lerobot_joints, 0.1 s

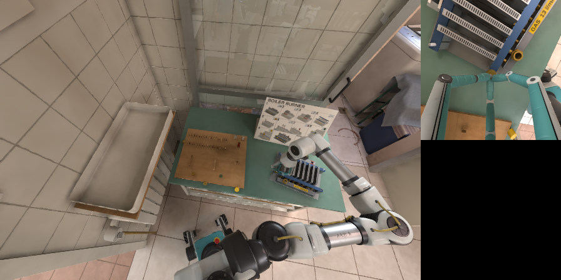R joints 92 110 -85 114 -89 89 51, 310 -523 81, -1 0 -100, -68 73 0, 2, tips 0 -8 196, 5 6 195, -6 2 195. Torso joints 243. Base. Camera 157 -38 990, 47 -18 -86, -36 -93 -1
{"j1.pos": 91.7, "j2.pos": 110.3, "j3.pos": -84.8, "j4.pos": 114.3, "j5.pos": -88.8, "j6.pos": 88.8, "j7.pos": 51.2, "grip.pos": 1, "thumb_x.pos": 0.0, "thumb_y.pos": -8.3, "thumb_z.pos": 196.1, "index_x.pos": 4.8, "index_y.pos": 6.2, "index_z.pos": 195.5, "middle_x.pos": -6.1, "middle_y.pos": 2.0, "middle_z.pos": 195.3, "t1.pos": 243.4, "forward.pos": 0.0, "left.pos": 0.0, "turn_left.pos": 0.0}

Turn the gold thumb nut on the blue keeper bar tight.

{"j1.pos": 91.7, "j2.pos": 110.5, "j3.pos": -84.7, "j4.pos": 114.3, "j5.pos": -88.7, "j6.pos": 88.6, "j7.pos": 51.1, "grip.pos": 10, "thumb_x.pos": 0.0, "thumb_y.pos": -15.6, "thumb_z.pos": 199.2, "index_x.pos": 13.8, "index_y.pos": 7.4, "index_z.pos": 199.0, "middle_x.pos": -13.5, "middle_y.pos": 7.5, "middle_z.pos": 199.1, "t1.pos": 243.4, "forward.pos": 0.0, "left.pos": 0.0, "turn_left.pos": 0.0}
